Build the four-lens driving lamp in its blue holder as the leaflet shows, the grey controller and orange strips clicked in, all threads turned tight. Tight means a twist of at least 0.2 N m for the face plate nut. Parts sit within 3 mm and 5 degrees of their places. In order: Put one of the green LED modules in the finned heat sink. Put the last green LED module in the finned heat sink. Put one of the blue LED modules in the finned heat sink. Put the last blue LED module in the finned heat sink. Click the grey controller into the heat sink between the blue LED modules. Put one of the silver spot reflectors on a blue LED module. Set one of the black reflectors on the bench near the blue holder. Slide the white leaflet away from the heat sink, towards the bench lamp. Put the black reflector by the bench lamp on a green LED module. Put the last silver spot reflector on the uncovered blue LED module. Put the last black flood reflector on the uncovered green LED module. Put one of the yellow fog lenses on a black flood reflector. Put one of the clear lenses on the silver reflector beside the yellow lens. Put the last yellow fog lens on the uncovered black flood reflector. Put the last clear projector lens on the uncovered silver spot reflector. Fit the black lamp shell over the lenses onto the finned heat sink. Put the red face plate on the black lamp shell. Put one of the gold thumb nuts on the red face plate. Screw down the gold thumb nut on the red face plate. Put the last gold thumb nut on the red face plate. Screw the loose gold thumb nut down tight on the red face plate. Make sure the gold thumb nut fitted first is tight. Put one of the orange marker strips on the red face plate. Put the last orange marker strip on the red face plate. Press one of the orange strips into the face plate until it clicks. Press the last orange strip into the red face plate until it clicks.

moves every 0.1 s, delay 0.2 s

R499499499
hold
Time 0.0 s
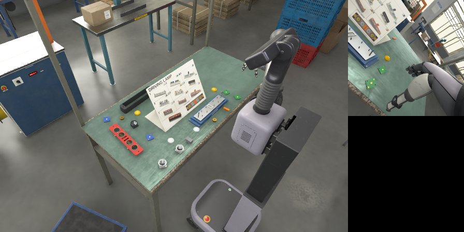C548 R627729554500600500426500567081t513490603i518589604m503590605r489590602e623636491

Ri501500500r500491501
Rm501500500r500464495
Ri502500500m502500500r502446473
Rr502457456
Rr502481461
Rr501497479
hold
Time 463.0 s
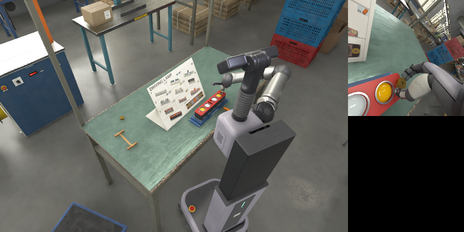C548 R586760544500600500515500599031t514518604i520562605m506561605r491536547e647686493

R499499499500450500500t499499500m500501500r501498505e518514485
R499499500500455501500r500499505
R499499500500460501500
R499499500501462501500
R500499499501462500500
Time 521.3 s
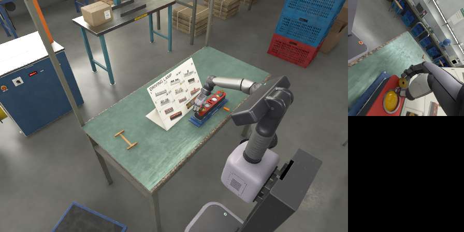C548 R543759496500600500433500426025t513521605i520558605m505558605r491534555e610693467

Rt499500499i500496500m500500499
Ri500496500m500501499
Rt499501500m500501500
Rt499507499i499498499m500497500
Rt500508498i499498499m500496499r500500499
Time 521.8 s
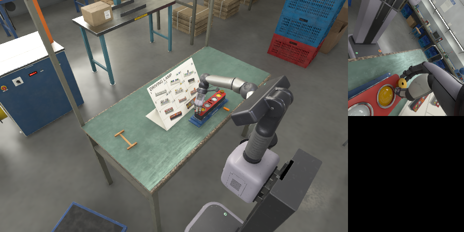C548 R543759496499600500461500408023t514519604i520554605m505556605r491534555e598695468

Rt500503500i500499500m500499500
Rt500498500i500501500m500502499r500500501
Rt500496500i500502500m500503500r500500501
Rt500496500i500503500m500504500
Rt500495500i500504500m500505500
Rt499499500i500507500m500504500
Rm500503500
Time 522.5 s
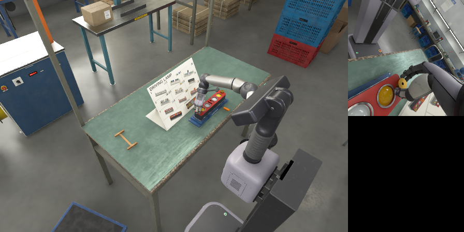C548 R543759496499600500461500408027t514517604i520556605m505558605r491534556e598695468

hold
hold
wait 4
Re501504501
Re503507501
hold
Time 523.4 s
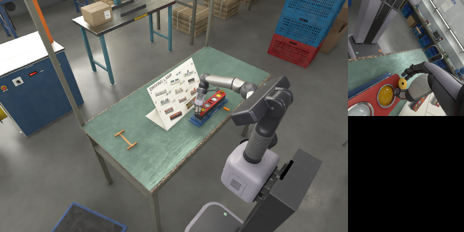C548 R543759496500600500461500408034t513516604i520563605m505562605r491534556e598695468

hold
hold
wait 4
Rt499506500i500495500m500496500
R499498499500500499500
Ri500495500m500496500
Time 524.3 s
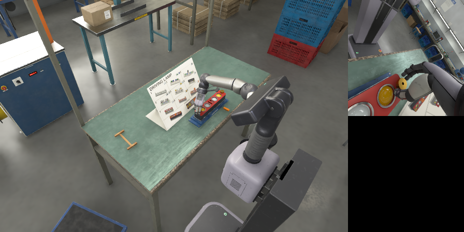C548 R543759496500600500461500408034t513516604i520563605m505562605r491534556e599696468

Rt500499500i500494500m500496501
Rt500499500i500495500m500496501
Ri500494500m500495500
Ri500499500m500494500
Rt500502499i500498499m500499499
